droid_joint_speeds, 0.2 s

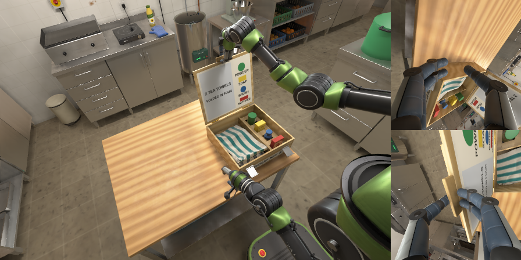R joints -19 68 53 -24 -63 -153, 872 -15 440, 37 0 -93, -92 14 -37, 12, tips 0 -17 146, 12 11 147, -12 14 146. L joints 0 -35 138 -22 -27 -148, 429 240 161, 62 0 -79, 76 26 60, 30, tips 0 24 145, 12 -23 147, -12 -23 146. Torso joints 692. Base. Camera 120 471 952, 61 -22 -76, -46 -88 -11

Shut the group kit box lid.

[0.00, 0.00, 0.01, 0.00, 0.00, 0.00, 1.00, 0.000, 0.024, -0.011, 0.000, -0.022, -0.012, 0.000, -0.022, -0.011, 0.00, 0.00, 0.00, 0.00, 0.00, 0.00, 0.76, 0.000, 0.000, 0.000, 0.000, 0.000, 0.000, 0.000, 0.000, 0.000, 0.000, 0.000, 0.000, 0.00]
